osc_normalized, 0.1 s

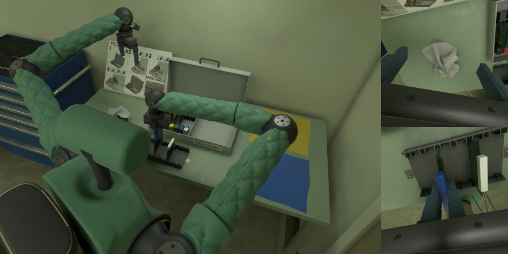R 452 263 974, 0 0 -100, 41 -91 0, 11. L 605 650 1160, 0 0 -100, 0 -100 0, 110. Base. Camera -92 -423 1835, 55 49 -68, 69 -72 3

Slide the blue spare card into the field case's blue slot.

[0.003, 0.002, 0.099, 0.000, 0.000, 0.000, 1.00, 0.000, 0.000, 0.000, 0.000, 0.000, 0.000, -1.00, 0.000, 0.000, 0.000]
